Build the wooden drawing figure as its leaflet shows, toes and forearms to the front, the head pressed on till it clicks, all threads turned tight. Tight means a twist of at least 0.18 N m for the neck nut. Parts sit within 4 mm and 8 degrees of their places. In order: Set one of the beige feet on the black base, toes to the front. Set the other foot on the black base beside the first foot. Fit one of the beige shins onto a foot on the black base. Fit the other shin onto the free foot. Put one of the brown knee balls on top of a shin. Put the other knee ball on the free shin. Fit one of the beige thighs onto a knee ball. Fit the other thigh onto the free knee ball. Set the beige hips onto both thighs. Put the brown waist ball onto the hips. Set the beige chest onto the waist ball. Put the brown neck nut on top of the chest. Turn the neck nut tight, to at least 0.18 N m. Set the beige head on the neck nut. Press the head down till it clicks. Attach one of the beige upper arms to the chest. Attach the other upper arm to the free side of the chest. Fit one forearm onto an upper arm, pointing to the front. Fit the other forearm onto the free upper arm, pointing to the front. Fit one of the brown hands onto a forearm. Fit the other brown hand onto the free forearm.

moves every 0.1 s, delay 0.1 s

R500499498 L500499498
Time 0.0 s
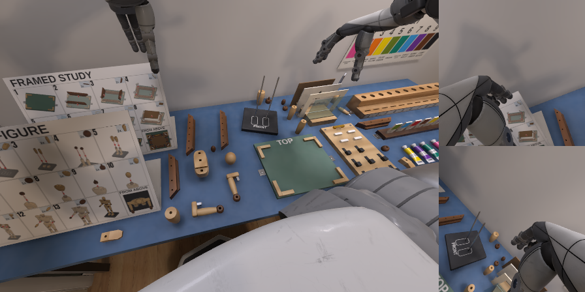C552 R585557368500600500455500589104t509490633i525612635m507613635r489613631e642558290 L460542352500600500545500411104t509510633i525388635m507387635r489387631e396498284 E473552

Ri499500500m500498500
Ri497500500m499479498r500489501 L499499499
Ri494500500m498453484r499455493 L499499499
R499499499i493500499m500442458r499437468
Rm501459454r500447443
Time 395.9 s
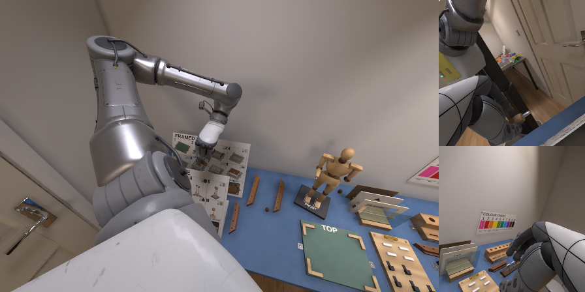C542 R641617260526585545589460523042t514521634i526579635m507580635r489544571e631556152 L483609353479597484531522592003t516462634i517435636m507451568r489453560e431530365 E557542

Lt502483494 B544455484
Lt502483494i503517494 B547453483
Lt502483494 B549451482
Lt502483494 B551449481
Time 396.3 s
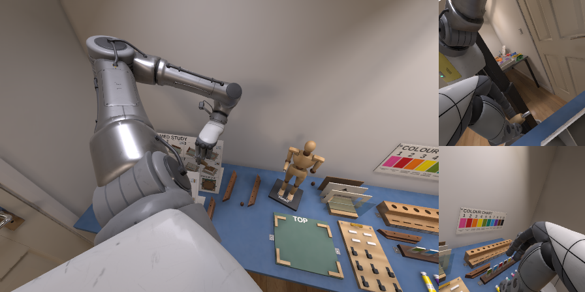C542 R641617260526585545589460523042t514521634i526579635m507580635r489544571e627557154 L483609353479596484531522592003t516462634i517435636m507451568r489453560e426529365 E557542

Lt502483494 B552447481
Lt502483494 B554446480
Lt502483494 B555445480
Lt502483494 B555444479
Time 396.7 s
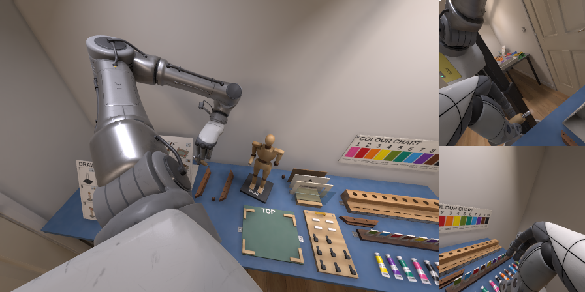C542 R641617260526585545589460523042t514521634i526579635m507580635r489544571e630556152 L483609353479596484531522592003t516462634i517435636m507451568r489453560e430529365 E557542

Lt502483494 B555443479
Lt502483494 B555444480
Lt502483494 B556444480
Lt502483494 B555444480
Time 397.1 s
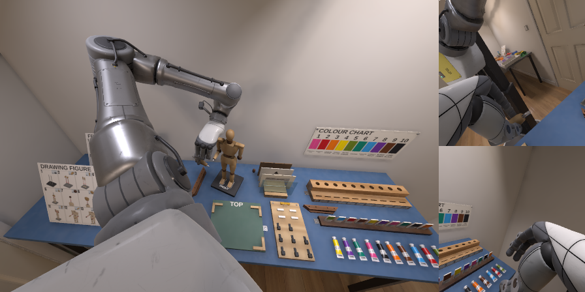C542 R640617261526585545589460523042t514521634i526579635m507580635r489544571e630556152 L483609353479596484531522592003t516462634i517435636m507451568r489453560e430529365 E557542

Lt502483494 B554445480
Lt502483494 B553446480
Lt502483494 B551448481
Lt502483494 B549450482
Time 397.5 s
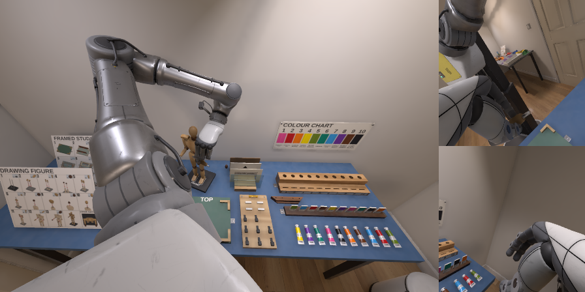C542 R640617260526585545589460523042t514521634i526579635m507580635r489544571e626556154 L483609353479596484531522592003t516462634i517435636m507451568r489453560e425529365 E557542

Lt502483494 B547452483
Lt502483494 B546455483
Lt502483494 B544457484
Lt502483494 B541460485
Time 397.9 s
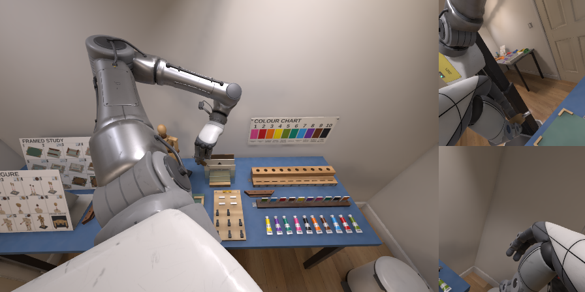C542 R640617261526585545589460523042t514521634i526579635m507580635r489544571e630556152 L482609353479596484531522592003t516462634i517435636m507451568r489453560e430529365 E557542

Lt502483494 B537462486
Lt502483494 B534466488
L498499498t502483494 B530469489
Lt502483494 B527473490
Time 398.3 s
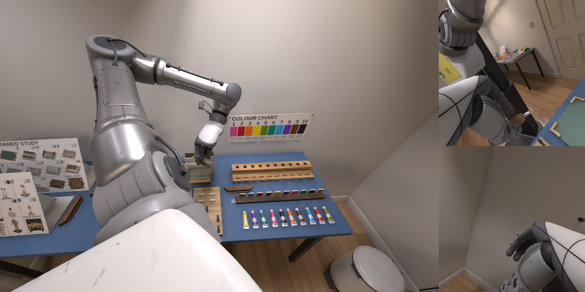C542 R640617261526585545589461523042t514521634i526579635m507580635r489544571e629556152 L482609353479596484531522592003t516462634i517435636m507451568r489453560e429529365 E557542

Lt502483494 B523476491
Lt502483494 B520481493
Lt502483494 B516485494
Lt502483494 B512489496
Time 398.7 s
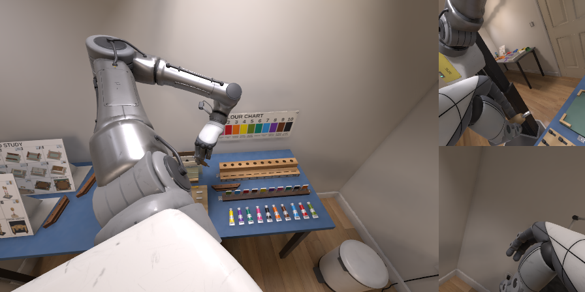C542 R640617261526585545589461523042t514521634i526579635m507580635r489544571e629556152 L482609353479596484531522592003t516462634i517435636m507451568r489453560e429529365 E557542

Lt502483494 B507492497
Lt502483494
Lt502483494
Lt502483494
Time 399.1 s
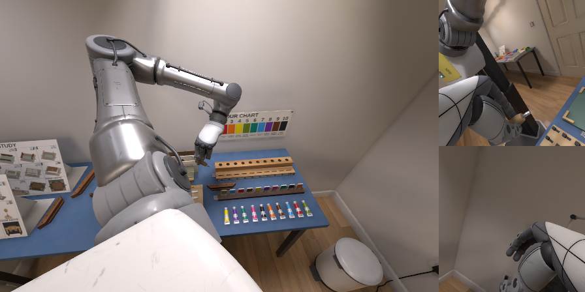C542 R640617260526585545589461523042t514521634i526579635m507580635r489544571e629556152 L482609353479596484531522592003t516462634i517435636m507451568r489453560e429529365 E557542

Lt502483494
hold
hold
hold
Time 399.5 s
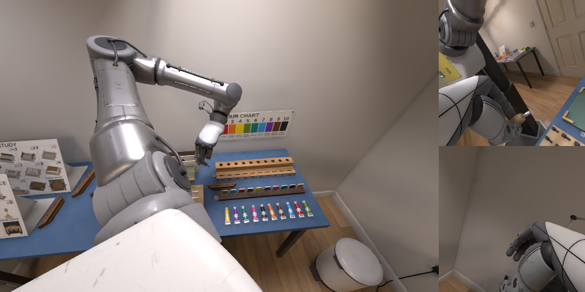C542 R641617261526585545589460523042t514521634i526579635m507580635r489544571e630557152 L483609353479596484531522592003t516462634i517435636m507451568r489453560e430530365 E557542

hold
hold
hold
hold
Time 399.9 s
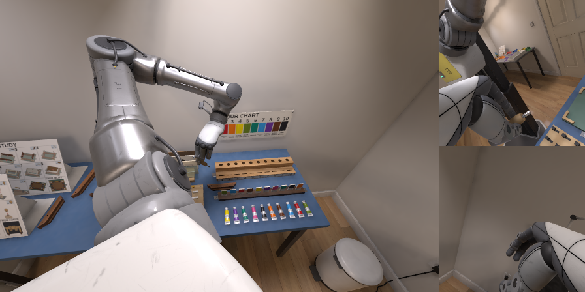C542 R640617261526585545589460523042t514521634i526579635m507580635r489544571e630557152 L483609353479596484531522592003t516462634i517435636m507451568r489453560e430529365 E557542

L490502502498504502500
L479506505496508505500
L468510508494511508500
L462513510493513510500
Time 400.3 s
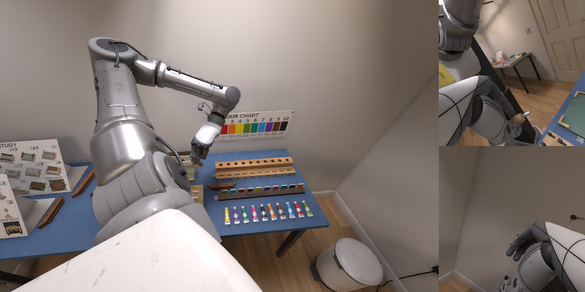C542 R640617261526585545589460523042t514521634i526579635m507580635r489544571e630557152 L475611355472594481538529588003t516462634i517435636m507451568r489453560e430531365 E557542

L458514511492515511500
L458514511492516511500
L459513510492516510500
L461513510493515510500e505506504
